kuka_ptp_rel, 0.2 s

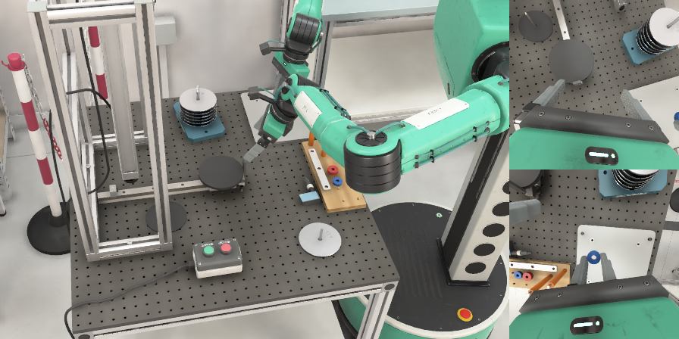R joints 81 33 -93 113 -112 77 55, 544 -68 124, 23 12 -97, 46 -89 0, 25. L joints 92 37 -109 112 54 -62 -104, 614 116 122, 49 -11 -86, -21 -98 0, 110. Torso joints 641. Base. Camera 651 1314 1231, -2 -70 -71, -100 -1 4

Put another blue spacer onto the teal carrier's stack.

R: PTP_REL {A1 1.02, A2 -1.43, A3 1.53, A4 -7.19, A5 2.93, A6 0.20, A7 -3.64}
R: GRIP(18.2)
L: PTP_REL {A1 -0.44, A2 6.61, A3 -1.16, A4 6.43, A5 -3.66, A6 -0.72, A7 2.19}
